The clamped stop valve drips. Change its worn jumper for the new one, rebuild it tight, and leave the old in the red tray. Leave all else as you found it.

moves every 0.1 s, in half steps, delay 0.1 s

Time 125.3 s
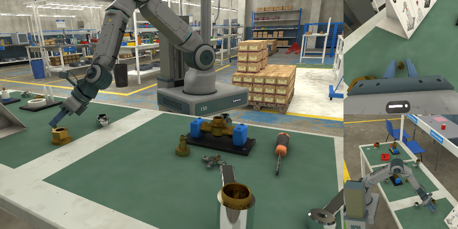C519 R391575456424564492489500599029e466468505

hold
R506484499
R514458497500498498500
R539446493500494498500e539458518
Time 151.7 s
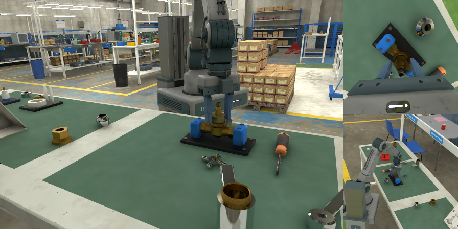C519 R530565421500600500583500555052e525451488

R500500500500382500500
R500500500500382500500
R500500500500384500500e463506498
R500498500500384500500
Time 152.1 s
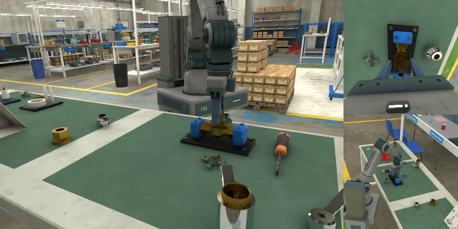C519 R530565421500600500514500599052e518451488

R500500500500382500500
R502500500500382500500
R500500500500384500500
R500500500500384498500e456510498
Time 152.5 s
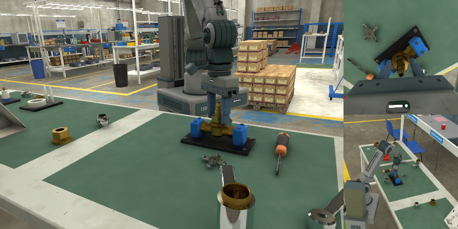C519 R530565421499600500436499577052e511453488

R500500500500394498500
R500500500500434500500
hold
R502500500500496500500
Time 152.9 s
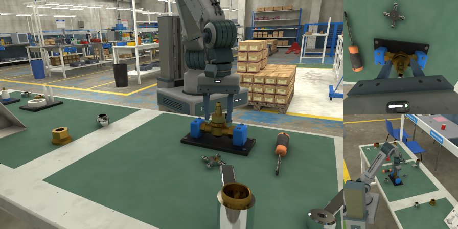C519 R530565421500600500404499527052e506455487

R500500500
hold
hold
R500500500500500500460
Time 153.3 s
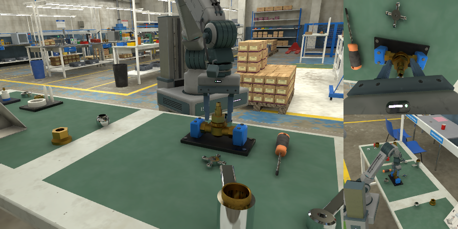C519 R530565421500600500404500526052e506455487

R500500500500500500460
R500500500500500500463
hold
hold
R500500500500530500500
